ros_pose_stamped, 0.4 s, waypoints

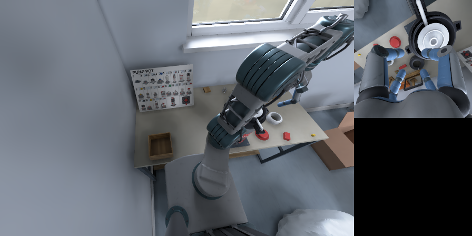R 332 -340 354, 0 1 -100, 95 30 0, 64, tips 0 -42 157, 42 0 157, 0 41 157, -42 0 157. Base. Camera 9 152 785, 53 -8 -84, -14 -99 0
pose: {position: {x: 0.3319, y: -0.3399, z: 0.3539}, orientation: {x: -0.590, y: -0.807, z: -0.002, w: 0.004}}
gripper: {position: 0.0641}
thumb: {thumb_x: 0.0000, thumb_y: -0.0419, thumb_z: 0.1572}
index: {index_x: 0.0419, index_y: 0.0000, index_z: 0.1573}
middle: {middle_x: 0.0000, middle_y: 0.0412, middle_z: 0.1575}
ring: {ring_x: -0.0420, ring_y: 0.0000, ring_z: 0.1573}
base: {forward: 0.0000, left: 0.0000, turn_left: 0.000}

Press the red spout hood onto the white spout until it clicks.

pose: {position: {x: 0.3394, y: -0.4189, z: 0.3109}, orientation: {x: -0.837, y: -0.547, z: -0.001, w: 0.000}}
gripper: {position: 0.0599}
thumb: {thumb_x: 0.0000, thumb_y: -0.0409, thumb_z: 0.1577}
index: {index_x: 0.0401, index_y: 0.0000, index_z: 0.1574}
middle: {middle_x: 0.0000, middle_y: 0.0404, middle_z: 0.1575}
ring: {ring_x: -0.0403, ring_y: 0.0000, ring_z: 0.1574}
